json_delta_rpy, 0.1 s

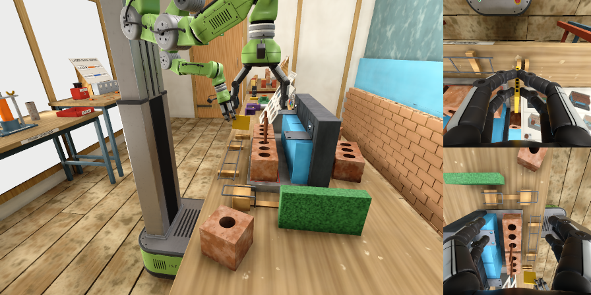R 413 -377 1049, 0 0 -100, -100 -2 0, 106, tips 18 -61 146, 18 61 147, -18 61 147, -18 -61 147. L 274 140 858, 32 -3 -95, 3 100 -2, 0, tips 18 5 145, 18 -6 145, -18 -9 146, -18 10 146. Base. Camera 411 -947 1167, -16 90 -40, 99 16 -3

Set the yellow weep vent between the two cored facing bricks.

{"right": {"grip": 0.85}, "left": {"position": {"x": -5.4, "y": -16.3, "z": 12.5}, "rotation": {"roll": -1.0, "pitch": 1.4, "yaw": -1.2}, "thumb": {"thumb_x": 0.0, "thumb_y": 2.7, "thumb_z": 1.8}, "index": {"index_x": 0.0, "index_y": -3.7, "index_z": 2.7}, "middle": {"middle_x": 0.0, "middle_y": -3.7, "middle_z": 2.9}, "ring": {"ring_x": 0.0, "ring_y": 3.4, "ring_z": 2.8}}}
